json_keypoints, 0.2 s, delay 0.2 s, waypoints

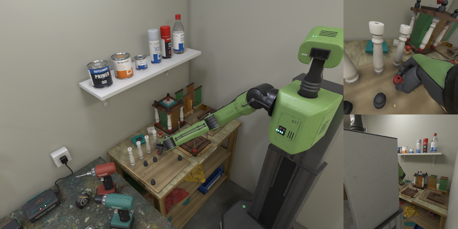R 364 -628 27, 27 -21 -94, -62 -78 0, 18, tips 15 31 124, 24 66 126, 6 62 124, -10 38 58. Base. Camera 864 262 1067, -46 -67 -58, -80 60 -5
{"arm": {"points": [331.5, -602.6, 139.9, 375.3, -613.2, 27.0, 351.7, -642.9, 27.1], "thumb": [14.5, 31.0, 124.5], "index": [24.1, 65.8, 125.5], "middle": [6.4, 62.0, 124.5], "ring": [-10.1, 38.0, 58.5]}, "base": [0.0, 0.0, 0.000]}

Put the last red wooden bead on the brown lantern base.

{"arm": {"points": [337.4, -596.9, 158.7, 372.7, -620.7, 45.9, 355.3, -635.5, 45.9], "thumb": [15.7, 40.2, 121.5], "index": [23.0, 58.7, 124.0], "middle": [6.2, 58.5, 123.0], "ring": [-10.1, 38.0, 58.4]}}
